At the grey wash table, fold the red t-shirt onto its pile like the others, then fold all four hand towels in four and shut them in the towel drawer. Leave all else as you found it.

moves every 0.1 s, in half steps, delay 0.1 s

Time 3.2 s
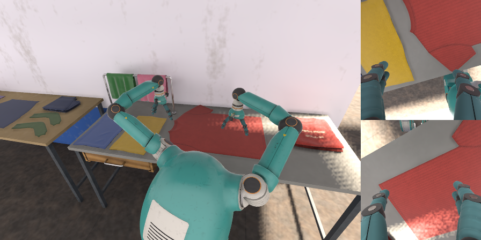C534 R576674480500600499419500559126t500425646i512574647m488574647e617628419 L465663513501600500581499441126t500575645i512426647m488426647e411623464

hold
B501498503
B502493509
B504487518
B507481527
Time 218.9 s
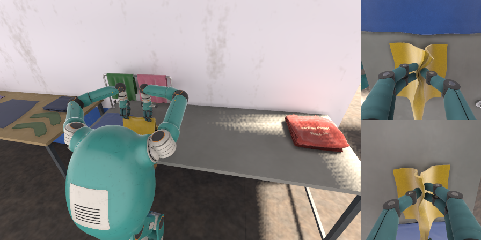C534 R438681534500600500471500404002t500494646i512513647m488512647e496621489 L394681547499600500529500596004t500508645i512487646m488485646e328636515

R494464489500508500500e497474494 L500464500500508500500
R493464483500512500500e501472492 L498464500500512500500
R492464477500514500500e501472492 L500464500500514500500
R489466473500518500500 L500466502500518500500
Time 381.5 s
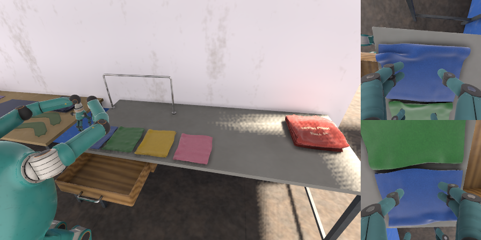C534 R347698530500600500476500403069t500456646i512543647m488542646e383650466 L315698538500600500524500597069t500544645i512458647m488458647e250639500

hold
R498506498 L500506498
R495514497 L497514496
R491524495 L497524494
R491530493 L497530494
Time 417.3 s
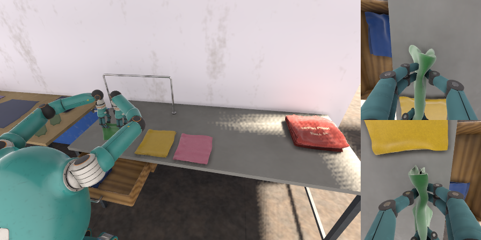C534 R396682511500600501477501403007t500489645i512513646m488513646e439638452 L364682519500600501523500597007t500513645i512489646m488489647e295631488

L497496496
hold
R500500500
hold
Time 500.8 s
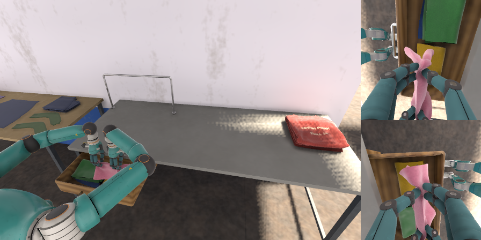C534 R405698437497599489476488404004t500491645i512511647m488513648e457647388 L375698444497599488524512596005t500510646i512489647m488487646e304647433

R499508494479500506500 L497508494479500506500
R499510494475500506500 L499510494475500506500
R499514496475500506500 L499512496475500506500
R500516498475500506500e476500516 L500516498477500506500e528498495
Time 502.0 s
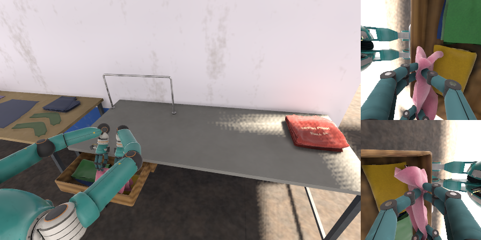C534 R405710438487587452479451416002t500492644i512511647m488512647e441650398 L376710445489587452520549584004t500509645i512489647m488487647e324651427

R510532533513500496500 L508532533514500498500
R510534533515500495500 L508534533516500497500
R509534531517500495500 L507536529517500495500
R507536527521500494500 L505538528521500494500
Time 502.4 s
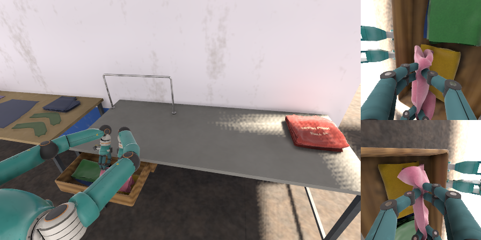C534 R407718446491593464477463410002t500492644i512511647m488511647e438652399 L378718453491593464522537590004t500509645i512489647m488487647e328653425

R506536525523500494500 L505536528522500496500
R508536525521500494500t500511495 L507534527522500496500
R508534525521500494500 L506534525523500494500
R506534523521500494500 L504534524521500494500
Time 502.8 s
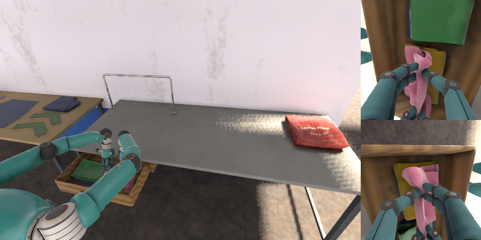C534 R408725451494597478476477406002t500492645i512511647m488511647e440655397 L379725459494597478523523595004t500509646i512489646m488487646e324655426

R506530521522500496500 L504532522521500494500
R505528519522500496500 L504528522521500494500
R507526517519500495500 L503526520519500495500
R507522515517500495500 L501524518516500497500
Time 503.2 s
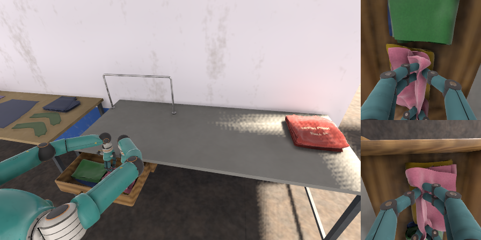C534 R409733457499600494476494403002t500491645i512511647m488511646e443657395 L380732464498600494524506597004t500510646i512490646m488488646e320657427

R504516513514500498500 L500518514514500498500
R504514510510502498500 L502512510511500496500
R503510506508502499500 L501508506508500497500
R503504504 L500506502504500499500
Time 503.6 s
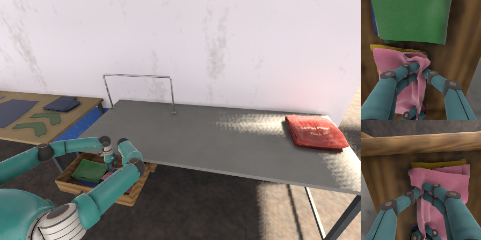C534 R410735459500600501476501403002t500491645i512511647m488510646e444659394 L381735466500600501524499597004t500510646i512490646m488488646e318658428

R502502502502500500500 L498502502
hold
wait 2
R500496498 L498498500
R499492496498500500500 L498494498498500500500
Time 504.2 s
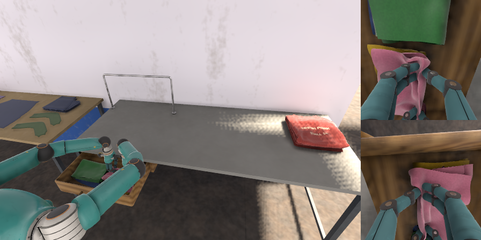C534 R410735459500600502476502403002t500491645i512511647m488510646e444659394 L381735466500600502524498597004t500510646i512490646m488488646e318658428

R499486494496500501500 L499486494496500501500
R501482492496500501500 L499480492496500501500
R498474488494500501500 L498474488496500501500
R495466485494500501500 L495466485494500501500
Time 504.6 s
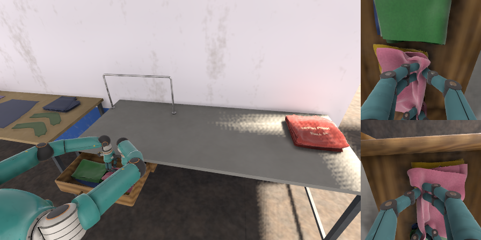C534 R410732457499600499476499403002t500491645i512511647m488510646e445657394 L380732465500600499524501597004t500510646i512490646m488488646e317656429

R494458477 L494458477
R493452471 L495452470
R492448467 L494446467
R490446465 L494444467
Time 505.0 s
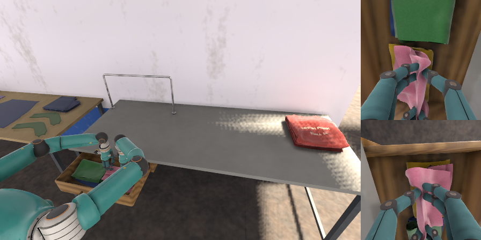C534 R408721451499600498476497403002t500491645i512511647m488510646e451652392 L379721458499600497524503597004t500510646i512490646m488488646e311650431

R491446473 L495446472
R493444483e511466496 L497444480
R496444489500500500500m500491496e510464496 L498442488502500500500
R499444492504500499500 L499444492504500499500
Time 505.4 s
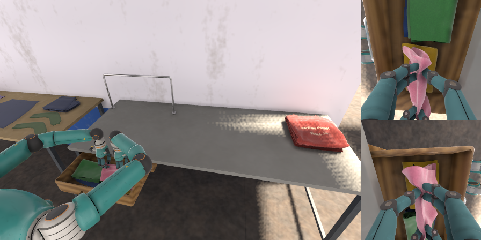C534 R407710447499600498476498403002t500491645i512511647m488510646e454645390 L378710454499600498524503597004t500510646i512490646m488488646e307643433

R499444494508500499500 L499446494506500499500
R499444494508500499500 L499444494508500499500
R499448496508500499500 L500446498510500496500
R500450500510500496500 L500448502510500496500
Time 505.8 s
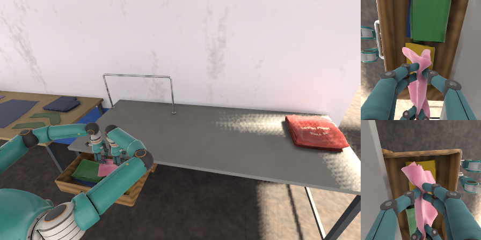C534 R406696445500600504476504403002t500491645i512511647m488510646e457639388 L378696453501600504524496597004t500510646i512490646m488488646e304636433

R501452508510500496500 L501452508510500498500
R502452514510500498500 L504454513510500498500
R506454521510500498500 L505456519510500498500
R506458525510500498500 L506456525510500498500
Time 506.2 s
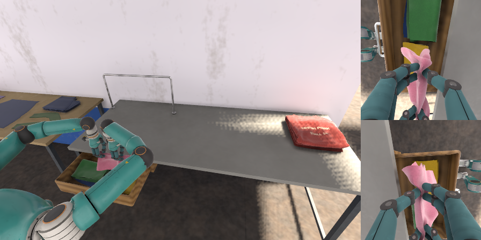C534 R407686449503599512476512404002t500491645i512510647m488510646e457634388 L379686456503599512524488596004t500510646i512490646m488488646e303630433

R507464527510500496500 L507462527510500498500
R506468525508500497500 L506470525510500498500
R506474521508500499500 L504478522508500499500
R505482517506500499500e496486501 L505482517506500497500
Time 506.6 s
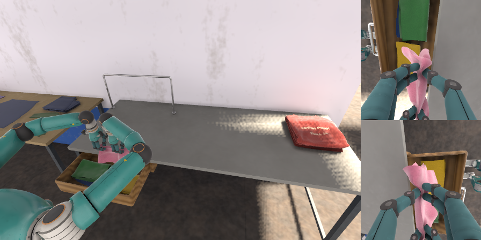C534 R409678454504598518476519405002t500491645i512510647m488510646e456631389 L380679461504598518523481595004t500510646i512490646m488489646e305627432

R504488513504500499500e494488503 L504488513
R501494508 L501492508502500500500
R500500502502500500500 L501498504
hold
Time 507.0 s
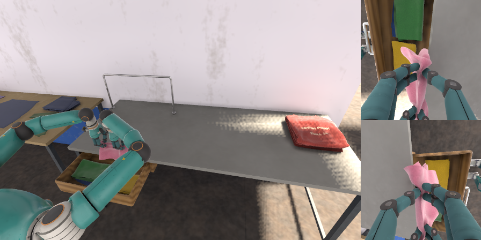C534 R409677456505598520476521405002t500491645i512510647m488510646e455629389 L381677464505598520523480595004t500510646i512490646m488489646e305626432

hold
hold
hold
B506499500
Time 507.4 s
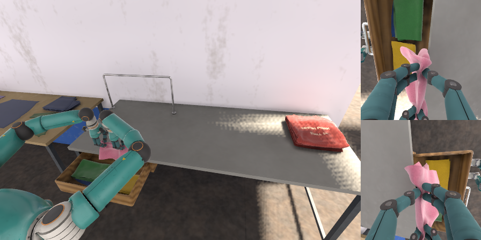C534 R409677456505598521476521405002t500491645i512510647m488510646e455629389 L381677464505598520523479595004t500510646i512490646m488489646e305626432

B517497500
R503502506 B530495500
B542493500
B551491501
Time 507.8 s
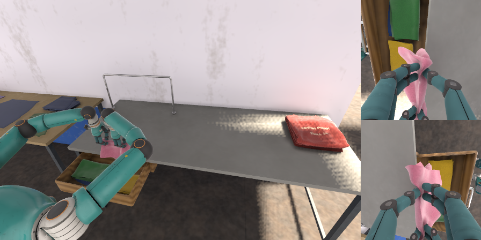C534 R414676467505598521476521405002t500491645i512510647m488510646e460629400 L385676474505598520523479595004t500510646i512490646m488489646e310626443

B556491501
B559490500
B559490500
B556491501
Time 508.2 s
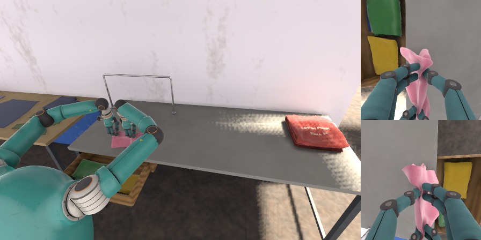C534 R423677489505598521477521405002t500491645i512510647m488510646e470629424 L394677496505598520523479595004t500510646i512490646m488489646e320626467

B548492500
B539493500
B527495500
B514498500
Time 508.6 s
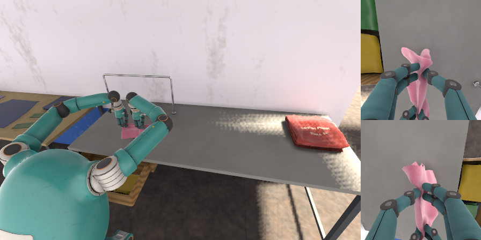C534 R432677509504598520477521405002t500491645i512510647m488510646e478629441 L403677516505598520523480595004t500510646i512490646m488489646e328626484

hold
hold
hold
hold
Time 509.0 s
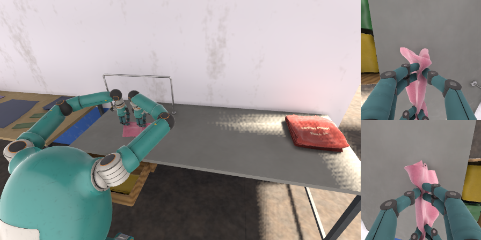C534 R431676509505598521477521405002t500491645i512510647m488510646e478629442 L403676516505598520523479595004t500510646i512490646m488489646e328626484

hold
hold
hold
hold
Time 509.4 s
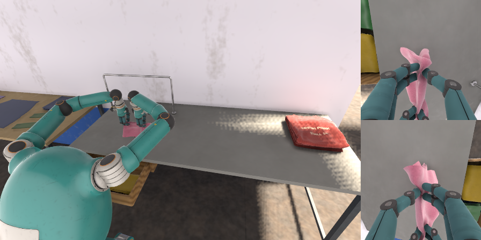C534 R432677509505598521477521405002t500491645i512510647m488510646e478629442 L403677516505598520523479595004t500510646i512490646m488489646e328626484

hold
hold
hold
hold
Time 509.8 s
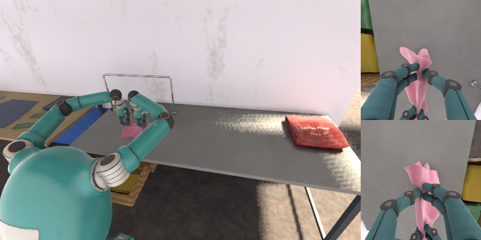C534 R432677509505598521477521405002t500491645i512510647m488510646e478629442 L403677517505598520523479595004t500510646i512490646m488489646e328626485

hold
hold
hold
hold
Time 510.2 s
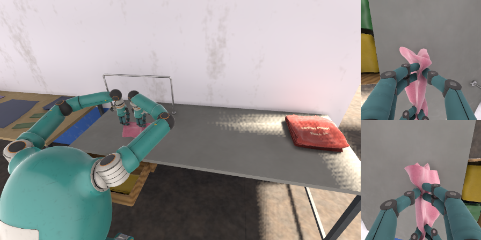C534 R432677509505598521477521405002t500491645i512510647m488510646e478629442 L403677517505598520523479595004t500510646i512490646m488489646e328626485

hold
hold
hold
hold
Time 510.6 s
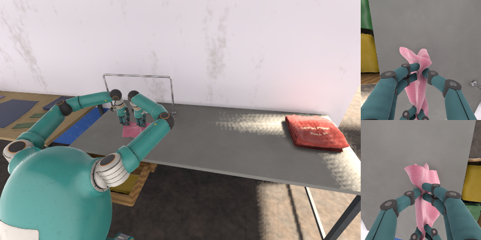C534 R432677509505598521477521405002t500491645i512510647m488510646e478629442 L403677517505598520523479595004t500510646i512490646m488489646e328626485

hold
hold
hold
hold
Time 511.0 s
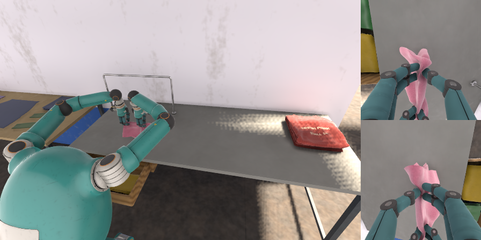C534 R432677509505598521477521405002t500491645i512510647m488510646e478629442 L403677517505598520523479595004t500510646i512490646m488489646e328626485

hold
hold
hold
hold
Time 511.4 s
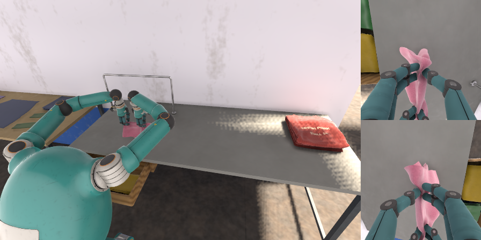C534 R432677509505598521477521405002t500491645i512510647m488510646e478629442 L403677517505598520523479595004t500510646i512490646m488489646e328626485

hold
hold
hold
hold
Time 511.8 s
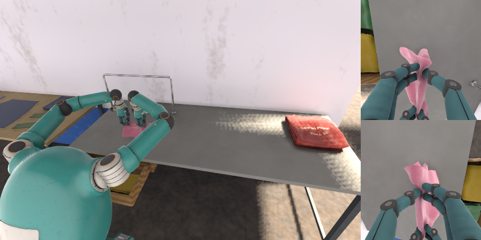C534 R432677509505598521477521405002t500491645i512510647m488510646e478629442 L403677517505598520523479595004t500510646i512490646m488489646e328626485

hold
hold
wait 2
R499502504 L499502504
R498506511 L498506511502500500500
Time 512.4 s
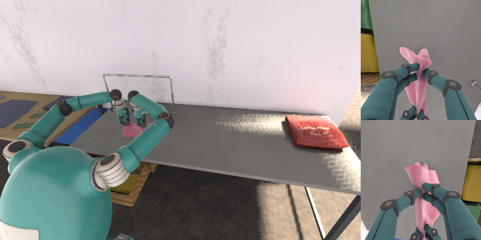C534 R432677509505598521477521405002t500491645i512510647m488510646e478629442 L403677517505598520523479595004t500510646i512490646m488489646e328626485

R493510517502500500500 L495510517
R492512522 L492514522502500500500
R491516520502500498500 L491516520
R490520514 L490516512502502500500
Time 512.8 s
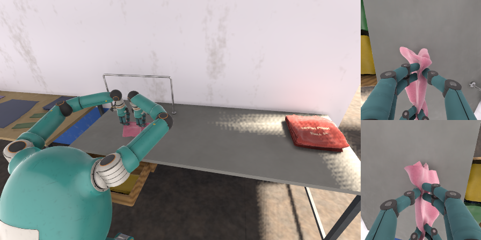C534 R430679513505598521477522405002t500491645i512510647m488510646e474631445 L402679521505598521523478595004t500510646i512490646m488489646e327628485

R490520504 L490518502
R489520494498500500500 L491520493500500500500
R487518486496500503500 L491520485496500501500
R488518480496500503500 L491520481494500501500
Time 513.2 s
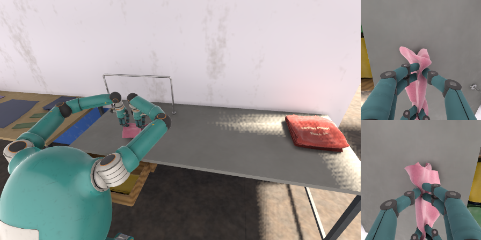C534 R428684513505598520477521405002t500491645i512510647m488510646e474633446 L400684520505598521523478595004t500510646i512490646m488489646e325630485

R492516479494500501500 L492516479494500501500
R495514481492500501500 L495514481492500501500
R495512483490500502500 L497512480490500502500
R497510482490500504500 L497510480490500504500
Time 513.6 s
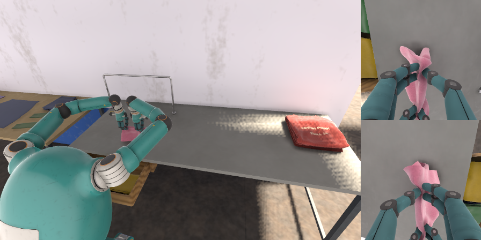C534 R426687508504599515476515404002t500491645i512510647m488510646e474635445 L398687515504599515523485596004t500510646i512490646m488489646e323632486

R497508482490500504500 L497508482490502504500
R497506484490500502500 L495506485490502502500
R496504489492500501500 L496504490492500501500
R497502494494500501500 L499502494
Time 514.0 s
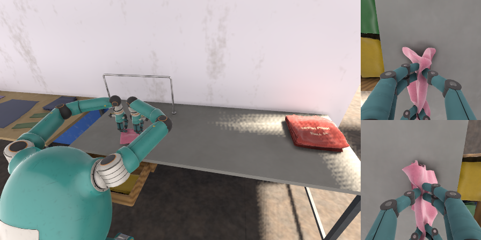C534 R425689505502600508476509403001t500492645i512510647m488510646e474636445 L397689512502600509524491597004t500510646i512490646m488489646e324633486

R500500498 L501500496498500500500
L500500498498500500500
hold
hold
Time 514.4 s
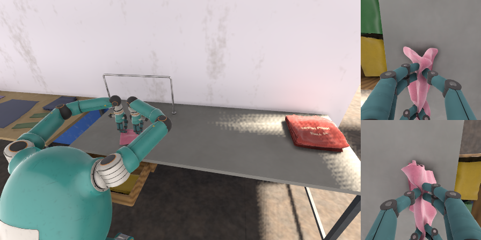C534 R425689505502600507476507403001t500492645i512510647m488510646e474636446 L397689511502600507524493597004t500510646i512490646m488489646e324633486

hold
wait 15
R500498500498500500500 L500496502498500500500
R500494502496500501500 L501494504496500501500
R501490506492500501500 L501490506490500502500
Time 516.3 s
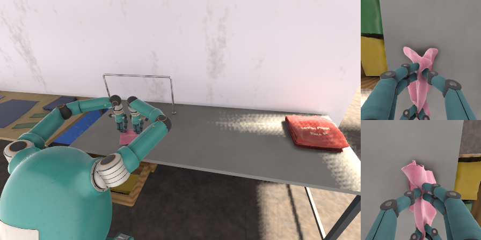C534 R425688505501600504476505403001t500492645i512510647m488510646e473636446 L397688512501600504524496597004t500510646i512490646m488488646e325633486

R503488508487500504500 L501488508487500504500
R502490510487500504500 L504490510487500504500
R504494513486500502500 L504494511488500502500
R503500516486500502500 L503498516488500502500
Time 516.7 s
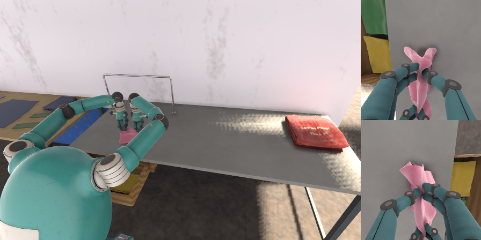C534 R426686507499600495476495403001t500492645i512511647m488510646e468635449 L398686514499600495524505597004t500510646i512490646m488488646e330632485

R505504517488500502500 L505504517486500502500
R505506517490500502500 L505508517489500504500
R505506517492500501500 L505508517492500503500
R505510517498500500500 L503512518498500500500
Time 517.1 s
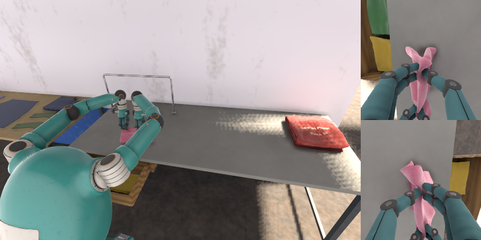C534 R427688511497599486476486404001t500492644i512511647m488510646e462636452 L399688518497599486524514596004t500510646i512489646m488488646e339634483

R505516517504500499500 L503516518504500499500
R503522516 L503520516506500499500
R502522514506500499500 L502522512506500499500
R501522508506500499500 L501524508506500499500
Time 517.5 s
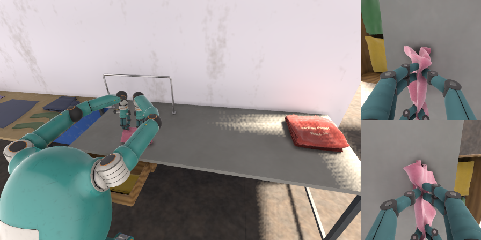C534 R427692514497599489476489403001t500492644i512511647m488510646e460638453 L399692521497599490524511597004t500510646i512489646m488488646e340636483

R503522504506500499500 L503522504506500499500
R502522502506500499500e510504496 L500520502506500499500
R500520500506500499500 L500520502506500497500
R498516500 L498516502
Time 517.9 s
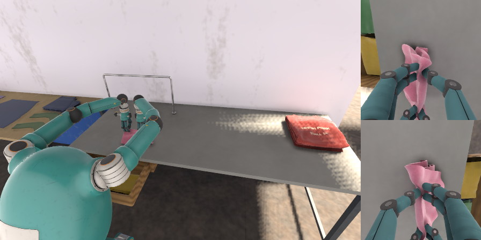C534 R428696515498600494476494403001t500492644i512511647m488510646e462639452 L400696522499600494524506597004t500510646i512490646m488488646e338638483

R500512500502502500500 L500512500502500500500
hold
L500502500
R500500500
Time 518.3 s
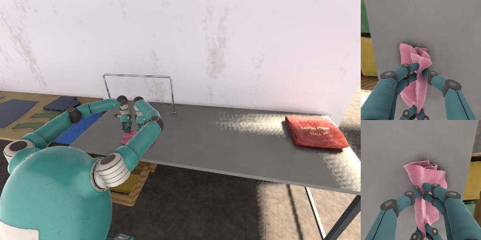C534 R428698515498600495476495403001t500492644i512511647m488510646e463640452 L400698522499600495524505597004t500510646i512490646m488488646e338638483

L500500500
hold
R500498500 L500496498
R500494498502500500500 L500492498502502500500
R497486496504500499500 L499486496504500499500
R497480494506500497500 L497482494506500499500
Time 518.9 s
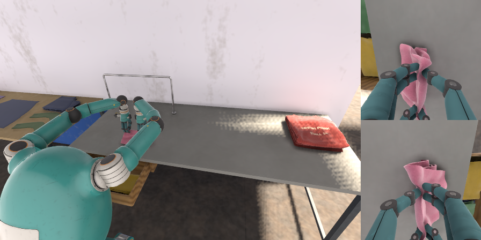C534 R427696514499600497476497403001t500492644i512511647m488510646e464639451 L399696521499600497524503597004t500510646i512490646m488488646e336637484

R497476494506500497500 L495476495506500499500
R493472495508500499500 L493472495508500497500
R491470495508500499500 L491472497508500497500
R491472497508500499500 L491472497508500499500
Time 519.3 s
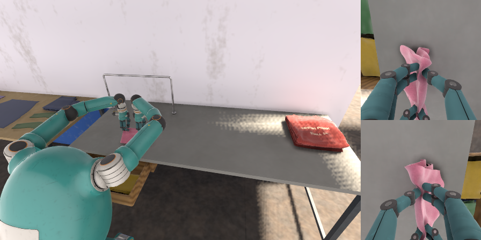C534 R426690513501600503476503403001t500492645i512511647m488510646e466636450 L398690520501600503524497597004t500510646i512490646m488488646e331634485

R490474500510500498500 L490474500510500498500
R488476500510500498500 L488474502510500498500
R483474505511500496500 L482474503512500498500
R475474508513500496500 L475474508513500496500
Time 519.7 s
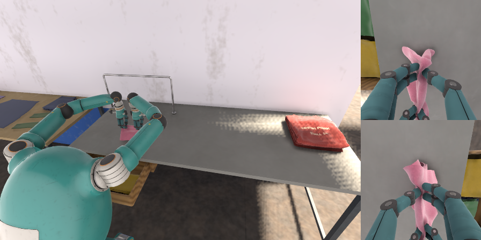C534 R423684514503599511476512404001t500492645i512510647m488510646e467634449 L395684521502599512524488596004t500510646i512490646m488489646e325630485

R468476512514500498500 L470476511513500496500
R466480512512500498500 L466478512512500498500
R468484512510500496500e477482510 L466484512508500499500
R465490510506500499500 L468492512506500499500
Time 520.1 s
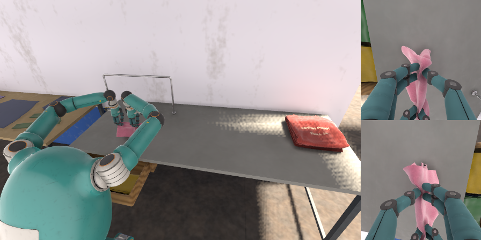C534 R416680517505598519476520405001t500492645i512510647m488510646e463630451 L388680524504598519523481595004t500510646i512490646m488489646e315628486

R465498510 L465500510
R467504508502500500500 L467504508
R470512505 L468510506
R474514503 L474512503
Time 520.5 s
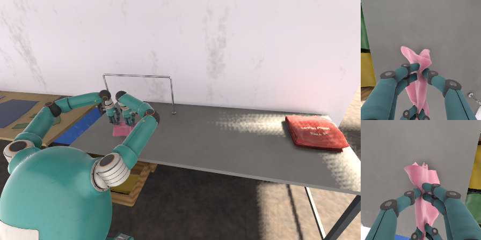C534 R408682519505598520476521405001t500492645i512510647m488510646e457631453 L380681526505598520523479595004t500510646i512490646m488489646e308628485

R483514497 L483514497
R492516491498500500500 L490516492498500500500
R495518485496500501500 L495518485496500501500
R495518481494500501500 L496518478494500501500
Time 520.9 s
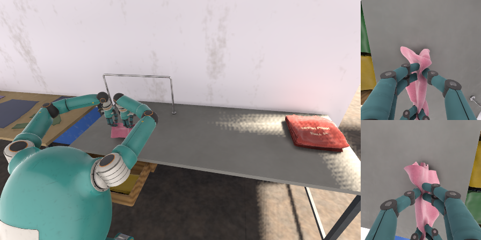C534 R406685517505598519476520405001t500492645i512510647m488510646e456633454 L378685524505598519523481595004t500510646i512490646m488489646e305630485

R494518477490500504500 L494518477492500501500
R494520477489500504500 L494520479490500502500
R497522480488500502500 L495522481489500504500
R497522484488500502500 L495522485487502504500
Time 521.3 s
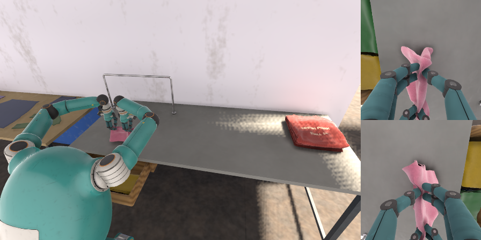C534 R405690511503599510476511404001t500492645i512510647m488510646e457635454 L377690518502599510524489597004t500510646i512490646m488489646e305632485

R498524490490500504500 L498524490490502502500
R497526494492500503500 L499528494492500501500
R497528496494500501500 L499528496494500501500
R500528498496500501500 L500528498496500501500
